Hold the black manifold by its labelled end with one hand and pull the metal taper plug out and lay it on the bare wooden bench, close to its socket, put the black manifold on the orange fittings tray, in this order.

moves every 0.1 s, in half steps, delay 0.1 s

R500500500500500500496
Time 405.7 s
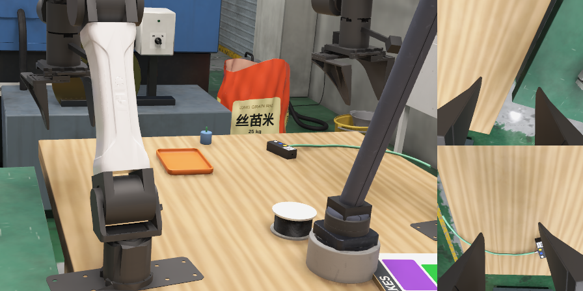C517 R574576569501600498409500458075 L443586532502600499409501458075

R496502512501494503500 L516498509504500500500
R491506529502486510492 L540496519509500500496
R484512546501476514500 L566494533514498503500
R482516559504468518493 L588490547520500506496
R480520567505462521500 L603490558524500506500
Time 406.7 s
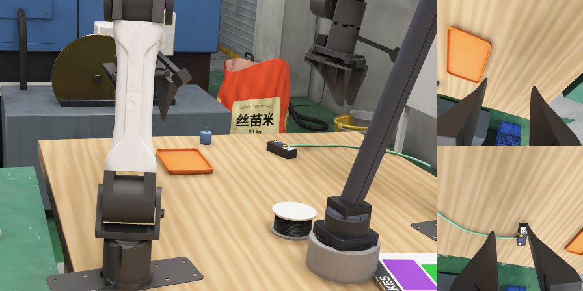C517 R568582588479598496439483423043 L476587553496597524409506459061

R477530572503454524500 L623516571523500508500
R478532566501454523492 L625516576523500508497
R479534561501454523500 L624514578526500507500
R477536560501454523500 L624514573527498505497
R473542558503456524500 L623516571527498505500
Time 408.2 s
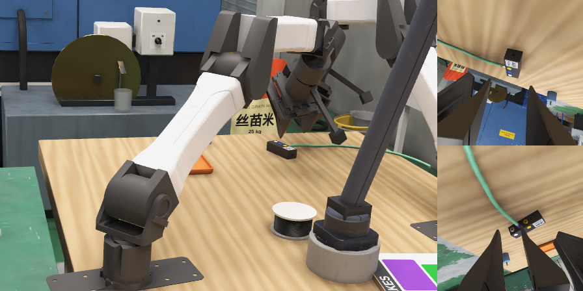C517 R555602612454584471520478404028 L545599592486573566408515463052

hold
hold
L497516501499500502497
L494524508496502503500
L491534513494504503500
L492550519495504502500
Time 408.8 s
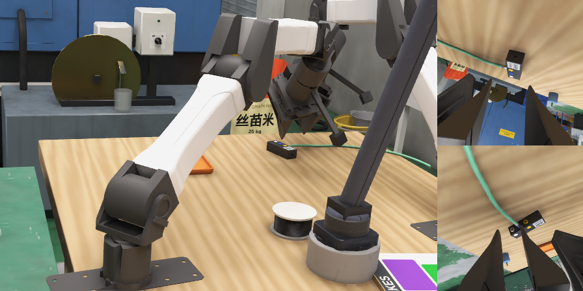C517 R555602612454584471520478404028 L545600593485573567408515463049

L491564520495504502497
L493558517496504503500
L495546509
L498534504499504502500
L497534501
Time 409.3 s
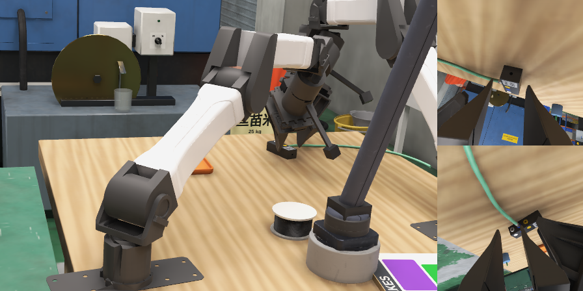C517 R555602612454584471520478404028 L545608596487574566407513466046

hold
R500500500500500500500 L500500500500500500500
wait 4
L500500500500500500460
L500500500500500500460
L497500501500500500461
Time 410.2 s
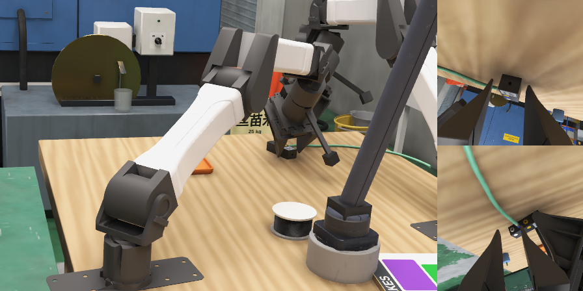C517 R555601612454584471520478404028 L545611596487574566407513467039

hold
R498500499500500500497
R493498492499500502500 L496498491498504504500
R486496483496500503495 L492492482496510507500
R478498470494500503500 L485494474496514512500
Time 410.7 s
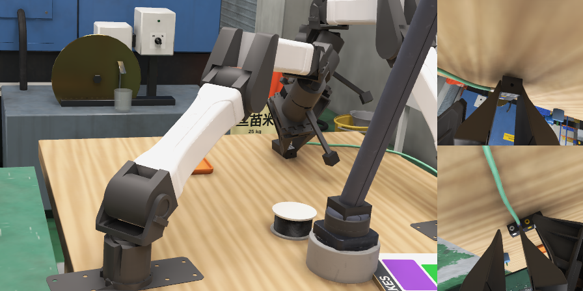C517 R554602612454584471520478404025 L545610596487573567406513467024

R471496462494498503495 L484494466495518513500
R466498457494498503500 L486494467495516513500
R465502459493498505500 L488496471496514512500
R472510464491500504500 L495496479498510508500
R479518471490500502500 L496496482498508508500
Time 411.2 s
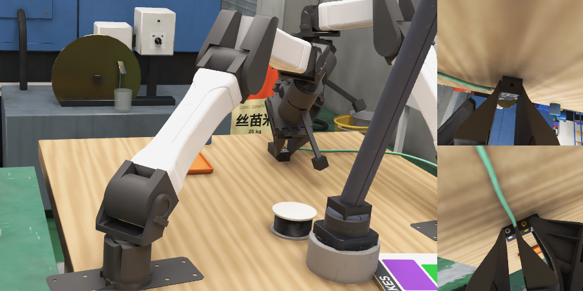C517 R549604604454581465521472406015 L542611591487574566403503477024

R484518480491500500500 L499496486
R487518486493500501500
R490518490 L498496492
hold
hold
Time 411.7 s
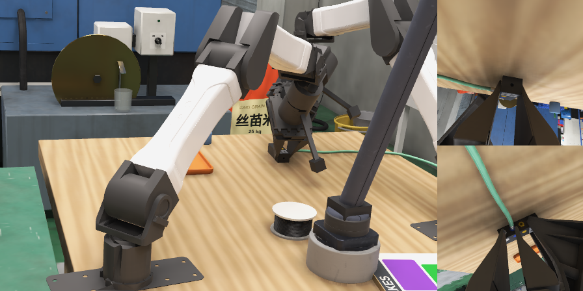C517 R546607600453580461521468408015 L541611590487574566402500480024

hold
R493512492498500499500 L497504494496502503500
R491508491501500498500 L495512493495502502500
R490512490 L495516488494502503500
R491510491503500499500 L497520485492502502500
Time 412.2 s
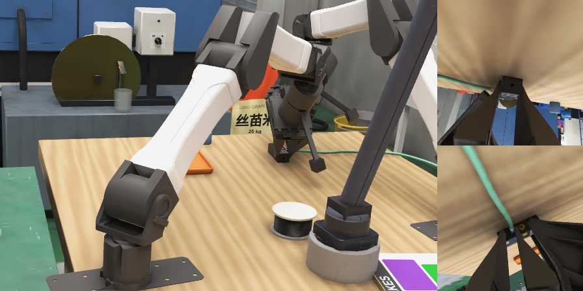C517 R546608599454580461521467408015 L541611590487574566402500480024

R492506494503500499500 L492524485489502503500
R494502494 L494528481
R493498496 L493532478488502505500
R496498495503500499500 L491534479
L491534479486502504500
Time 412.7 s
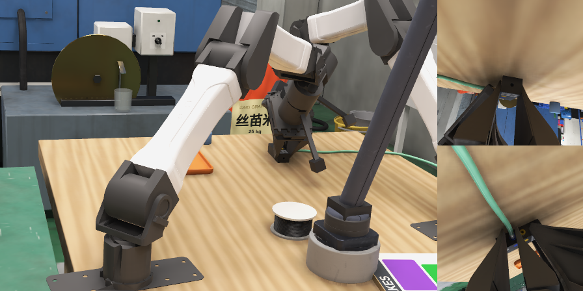C517 R544611598454580461521467408015 L541611589487574566402500480024

hold
L494534477
hold
R496498495503500499485
hold
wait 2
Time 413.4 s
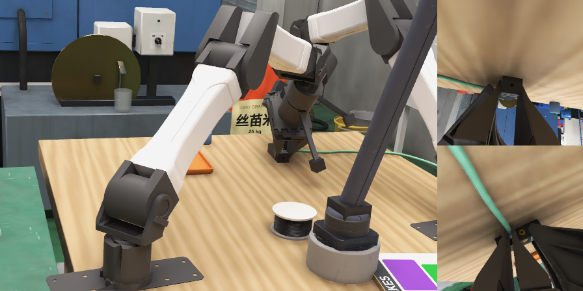C517 R545611598454580462520467408006 L540611590486574565402500479024

R500498500 L490534476486502506500
R516500504501500494500 L474536477485500510500
R534500509500502487500 L458538473483496516500
R547498509501504480500 L437552461476494523500
R562496511502504476500 L418566449470492531500
R576496511502506471500 L400572444465490536500
R588496513501506469500 L388574442463488539500
R594496514502506467500 L385572443
R601496515501506464500 L388572442465488540500
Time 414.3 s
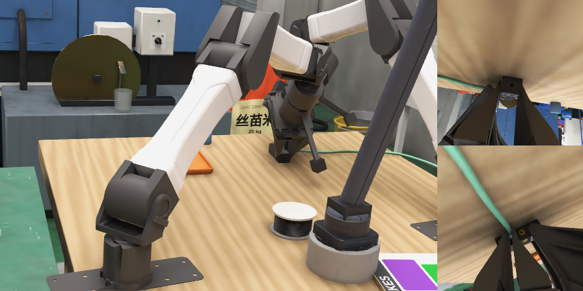C517 R547611598456581462519467407006 L540612589486575565402499480024

R603496515502506462500
R603494515503506461500 L384574442
L379574442462486541500
hold
R594496514
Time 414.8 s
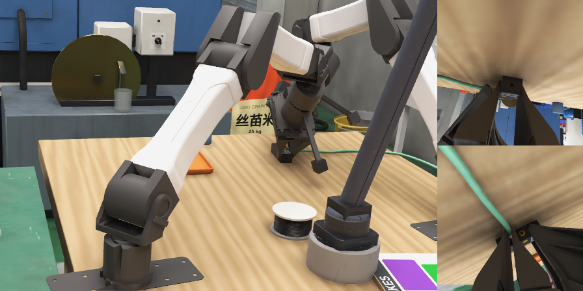C517 R548611598457582462517466408006 L541612589487574566402499481024

hold
hold
hold
R519490494501496485500
R514488496502498488500
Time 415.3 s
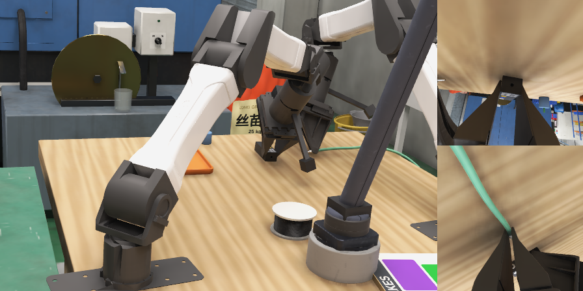C517 R559612601468588464510465407006 L534612590478574564403493475024

R505488498503506495500
R497492501504512505500
R496494500502508508500
R496492498501502512500
R500490500499498511500
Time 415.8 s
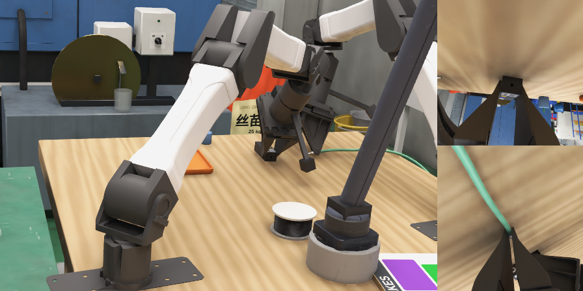C517 R560612600468588465507465406006 L533612590478574564403493475024

R502490501498492508500
R506488501499488502500
R507490504498486495500
R509498505499492488500
R510506503500498487500
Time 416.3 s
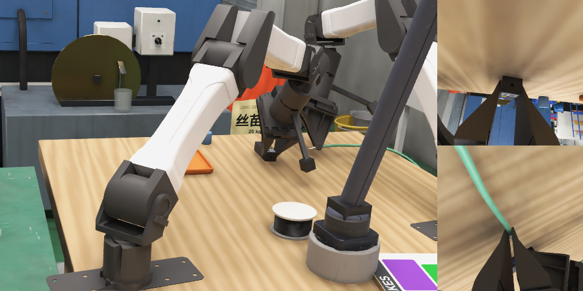C517 R561609600469588463514465407006 L533612590478574564403493475024

R506508497500504491500
R503508495500506496500
R501506494498506499500
R500500496
hold
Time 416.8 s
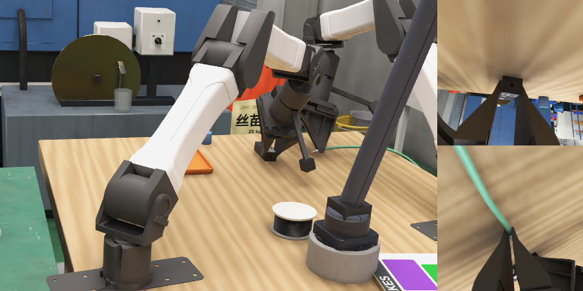C517 R562611601472589463509465407006 L533612590478574564403493475024

hold
hold
hold
hold
hold
R485496508500498504500 L449564448470498522500
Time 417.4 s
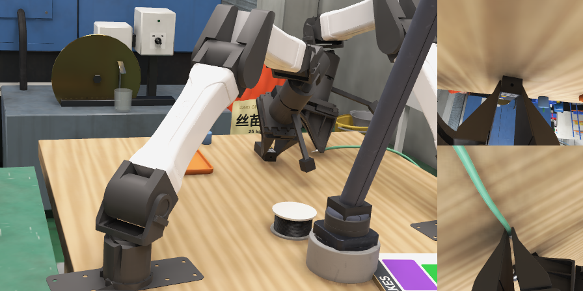C517 R562611600472589463510465407006 L533612590478574564403493475024

R469498515499496511500 L459552458475500516500
R451500519499494515500 L468542467481500515500
R441506512498492517500 L477530476485500510500
R441510505499492515500 L485520485490500506500
R446514498500492513500 L492510494496500503500
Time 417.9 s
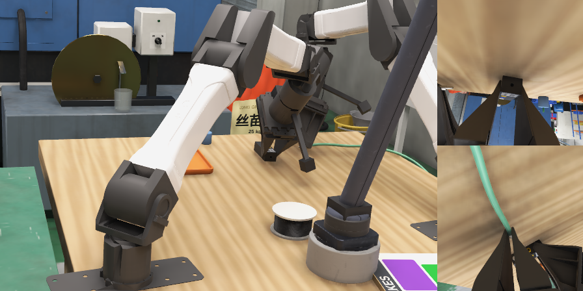C517 R554610604466586463516466407006 L534611590478574564403494475024

R460518494497494510500 L493508496
R471518491496496507500
R480508496501498507500
R483498498502498508500
R488496496
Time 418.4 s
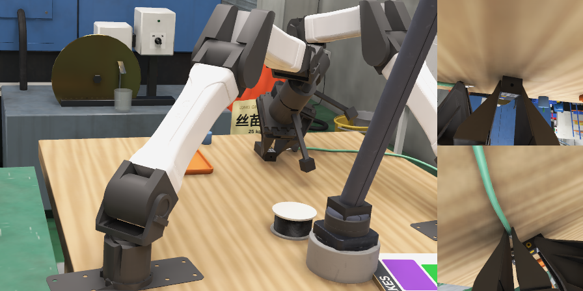C517 R548611603462584462520467408006 L534611590478573564404494474024

R490498497502498505500
hold
R492498498
R492498498501498503511
hold
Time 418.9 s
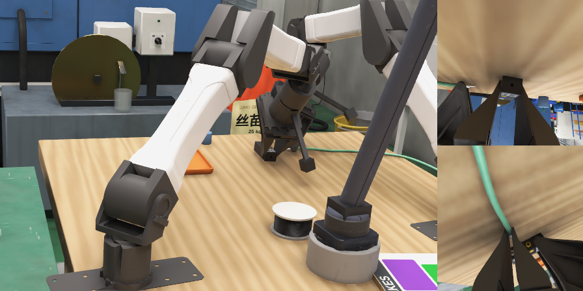C517 R547611603461584462521467408006 L534611590478573564403494474024

hold
hold
R492498507 L492504494
R500482513507498504500 L487490491497500501500
R508466523509500505507 L477470483498502499500
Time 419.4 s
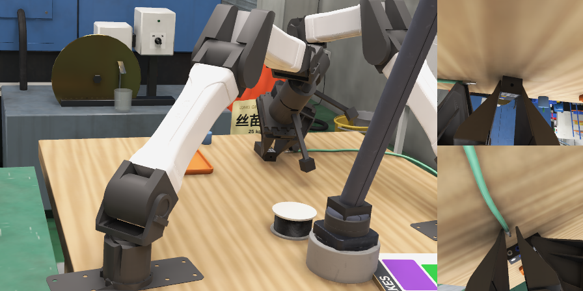C517 R548611602461583460520466408017 L534611590478573564404494474024

R519454524512502504500 L461454472499502497500
R535446523514506503505 L448436470503502495500
R548432526519508503500 L433428469
R555424525520508504500 L421430465506500492500
R553428524520508506500 L412442457
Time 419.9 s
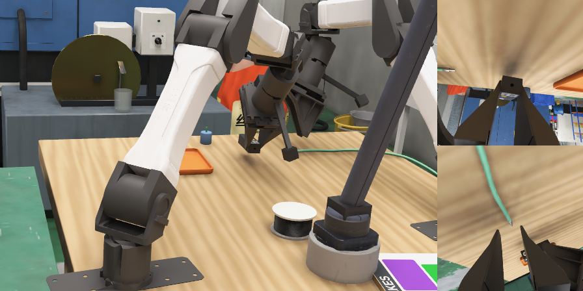C517 R554602606458585468518473405028 L522603583479575563403494475024

R549442519516506504500 L406458454504502493500
R539460512512504502500 L404474451
R530472507509502500500 L406486452503502495500
R520480504 L419498461503502495500
R512486502504502500500 L435506472
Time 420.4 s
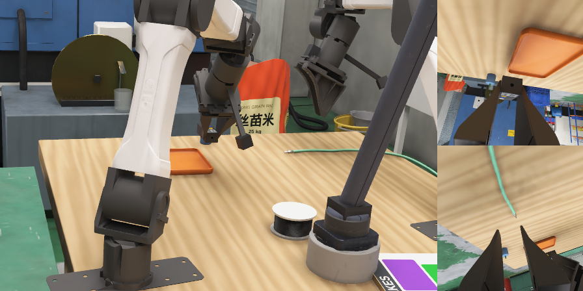C517 R562593610455586478514483403028 L501598572482575563403498475024

L456510481
L473510488
L485504494
hold
hold
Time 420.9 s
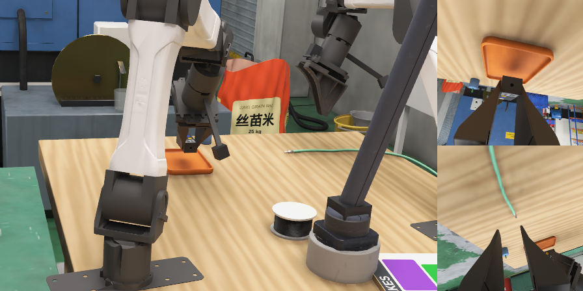C517 R563592610455586479514483402028 L493602568483576563403499476024

L498488504
L498492504504502497500
L496514503
L494536499501504498500
L494544499501504498500
L497540501504504497500
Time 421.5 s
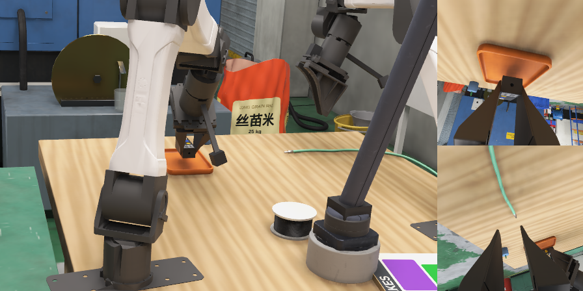C517 R563592610455586479514483402028 L492606568485576564403500477024

L498536499504504497500
L499534497
L496528498500502500500
L497520501
L498514499
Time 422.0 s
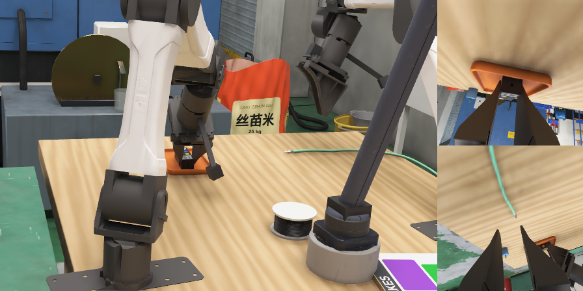C517 R563592610455586479514483402028 L492611568487573567402502478024

L497516496498502499500
hold
hold
L498516492496500500516
hold
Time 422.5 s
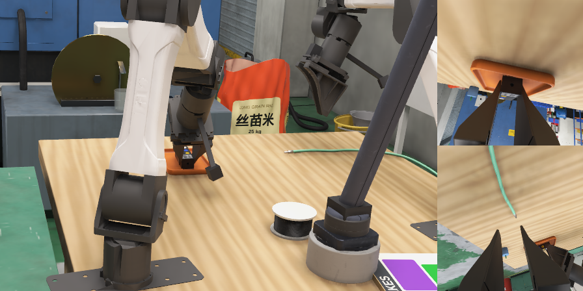C517 R563592610455586479514483402028 L492611569487573568402503479024

hold
hold
L498510492496502500503
L499484497500502500500
L499454502503500499507
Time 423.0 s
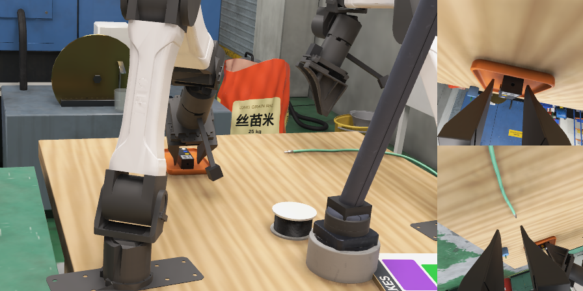C517 R563592610455586479514483402028 L492611569487573568402503479043

L502428501
L507408504505500498508
L506396501508498498500
L506396494
L505408487
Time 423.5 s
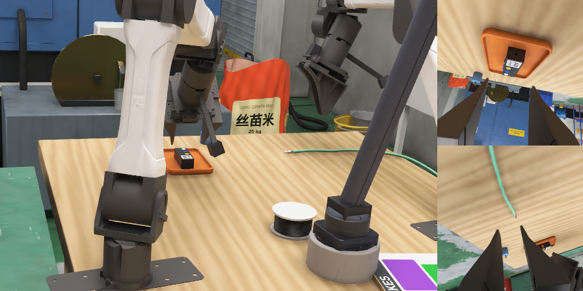C517 R563592610455586479514483402028 L492597567487573567402503479058

L506424485504498500500
L505440487
L504452493504498500503
L502464496
hold
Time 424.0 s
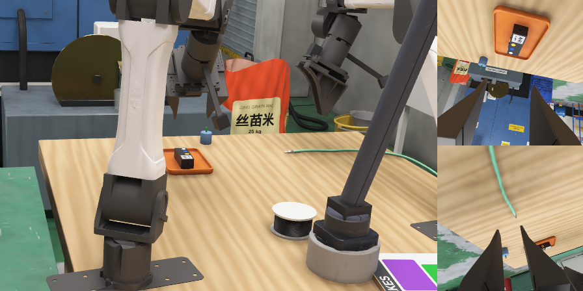C517 R563592610455586479514483402028 L493586564487572568402503478061

hold
hold
hold
hold
hold
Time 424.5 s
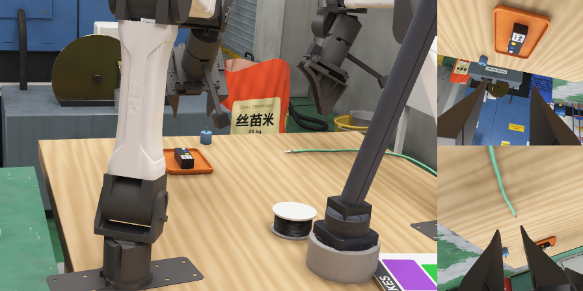C517 R563592610455586479514483402028 L493585564487572568402503478061

hold
hold
hold
hold
hold
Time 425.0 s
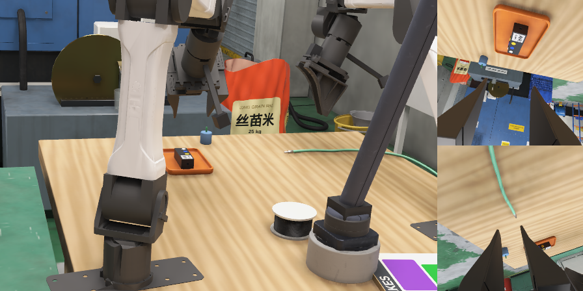C517 R563592610455586479514483402028 L493585564487572568402503478061

done
